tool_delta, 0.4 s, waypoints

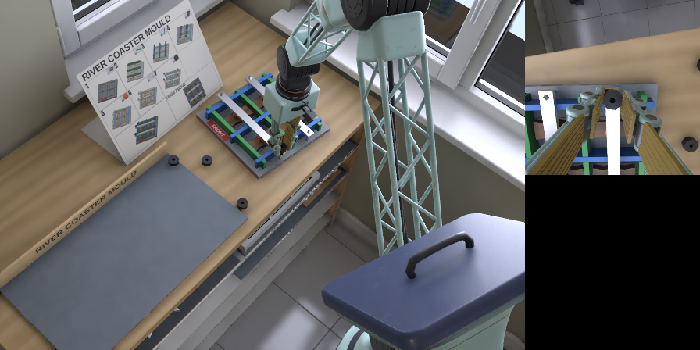R 182 1400 1047, 0 100 0, -84 0 -54, 28. Camera 2289, 8 83 56, 100 -9 0

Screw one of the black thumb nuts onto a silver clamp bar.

R500500500500500500515
